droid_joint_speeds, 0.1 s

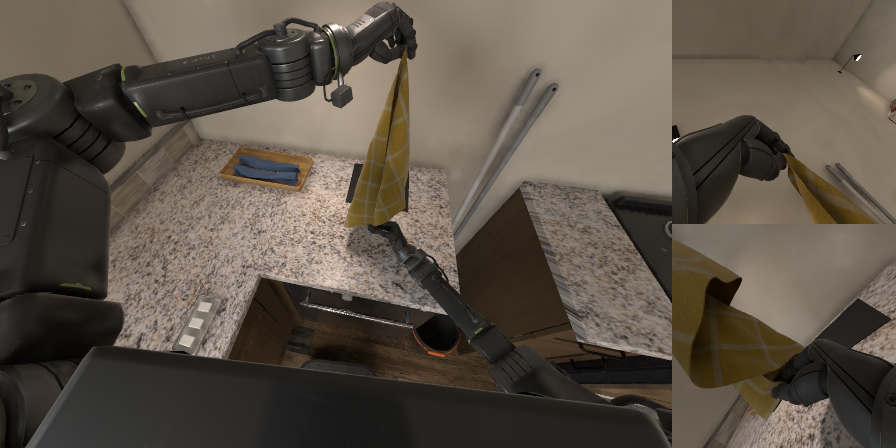R joints 13 25 -39 73 -2 30 125, 531 -65 1042, 18 97 13, 98 -18 0, 0, tips 12 34 105, 18 43 106, 3 42 106, -10 39 102, -24 40 92. L joints 100 35 -89 102 11 -11 88, 577 -65 1463, 47 -70 -54, -30 45 -84, 0, tips 11 -49 97, 18 -43 104, 2 -44 104, -10 -41 102, -23 -43 92. Torso joints 943. Base. Head 6 54. Camera 127 7 1603, 58 6 -81, 10 -100 0

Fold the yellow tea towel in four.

[0.00, 0.00, 0.00, 0.00, 0.00, 0.00, 0.00, 1.00, 0.005, 0.012, -0.015, 0.003, -0.019, -0.010, 0.000, 0.000, 0.000, 0.000, 0.000, 0.000, 0.000, 0.000, 0.000, 0.00, 0.00, 0.00, 0.00, 0.00, 0.00, 0.00, 1.00, 0.000, 0.000, 0.000, 0.000, 0.000, 0.000, 0.000, 0.000, 0.000, 0.000, 0.000, 0.000, 0.000, 0.000, 0.000, 0.000, 0.000, 0.000, 0.00, 0.00, 0.00]
